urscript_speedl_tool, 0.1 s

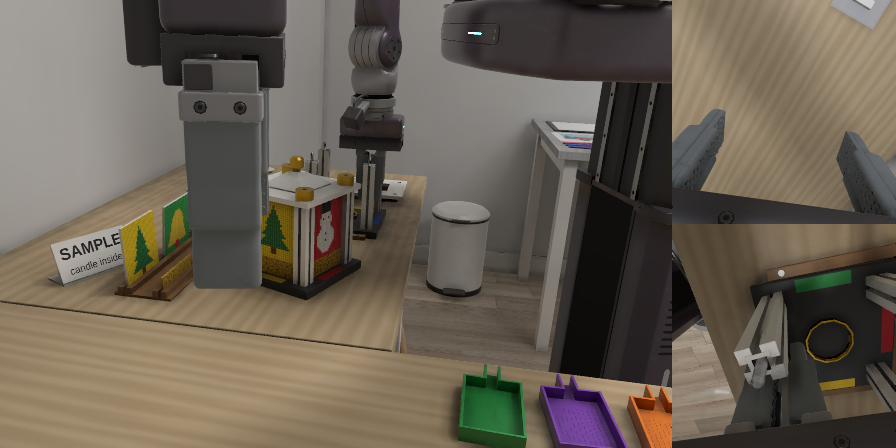R 63 254 930, 2 100 2, -98 1 19, 13. L -48 98 293, 0 100 0, 8 0 -100, 94. Base. Camera 314, 1 32 95, 100 -3 0

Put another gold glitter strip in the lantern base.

speedl(in_tool([0.002, 0.001, -0.057, 0.00, 0.00, 0.00]), a=5) # right
rq_move(220) # right
speedl(in_tool([0.000, 0.000, 0.000, 0.00, 0.00, 0.00]), a=5) # left
rq_move(0) # left
set_base([0.000, 0.000, 0.00])
